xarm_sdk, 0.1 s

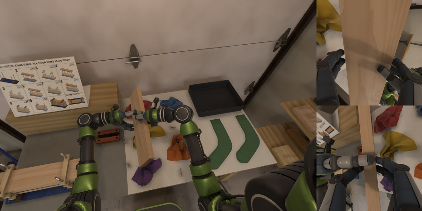R 525 -14 327, 42 46 -79, 0 -87 -50, 17, tips 0 -16 144, 12 18 146, -12 19 146. L 539 8 301, 0 -85 -52, 2 -52 85, 114, tips 0 67 146, 12 -65 146, -12 -65 147. Base. Camera 108 -14 977, 60 -11 -79, -18 -98 0
right.set_servo_cartesian([525.0, -13.8, 326.7, -147.6, -21.2, -12.8])
right.set_gripper_position(117)
right.move_thumb(0.0, -16.0, 144.1)
right.move_index(11.5, 18.4, 146.3)
right.move_middle(-11.5, 18.6, 146.5)
left.set_servo_cartesian([538.7, 7.9, 300.8, 121.4, 0.8, 0.7])
left.set_gripper_position(770)
left.move_thumb(0.0, 66.6, 145.8)
left.move_index(11.5, -64.6, 146.4)
left.move_middle(-11.5, -64.8, 147.1)
base.move(0.0, 0.0, 0.0)

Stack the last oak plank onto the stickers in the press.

right.set_servo_cartesian([524.3, -14.2, 328.9, -147.3, -21.3, -12.9])
right.set_gripper_position(17)
right.move_thumb(0.0, 11.2, 130.0)
right.move_index(11.5, -10.4, 132.3)
right.move_middle(-11.5, -9.3, 133.5)
left.set_servo_cartesian([538.4, 6.6, 300.2, 121.3, 0.7, 0.8])
left.set_gripper_position(758)
left.move_thumb(0.0, 65.1, 145.3)
left.move_index(11.5, -62.2, 146.4)
left.move_middle(-11.5, -63.4, 146.6)
